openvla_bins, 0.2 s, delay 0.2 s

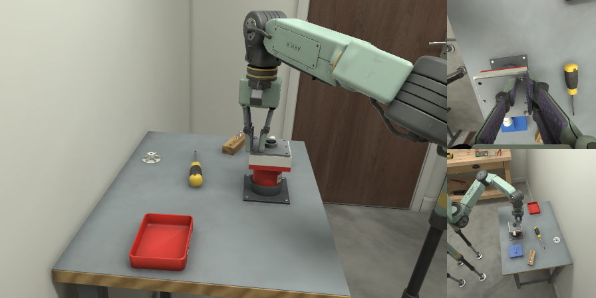R 73 -15 815, -4 91 42, -98 -12 17, 15. Base. Camera 473, 4 -90 -43

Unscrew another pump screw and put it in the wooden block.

129 128 126 125 209 167 32 128 128 128
